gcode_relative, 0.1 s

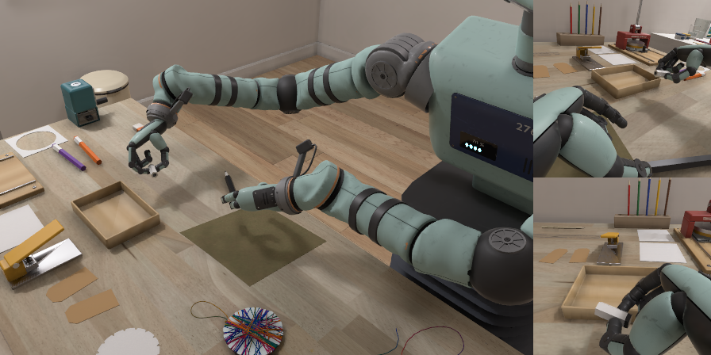R 536 -497 56, 20 67 -72, 96 -29 -1, 2, tips 17 28 91, 15 47 92, 5 38 53. L 449 -326 52, -25 -77 -59, -95 32 0, 28, tips 12 -12 105, 14 -68 106, 6 -36 58. Camera 900 240 603, -55 -60 -57, -74 67 1

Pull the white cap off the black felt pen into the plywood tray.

T1 G91 G1 X23.4 Y2.0 Z-2.1 A-0.3 B0.0 C0.4 S0.0
T1 M100 (thumb) 0.3 2.0 -1.6
T1 M100 (index) 0.5 -1.5 -1.5
T2 G91 G1 X10.9 Y20.0 Z0.5 A-0.3 B-0.4 C0.4 S34.4
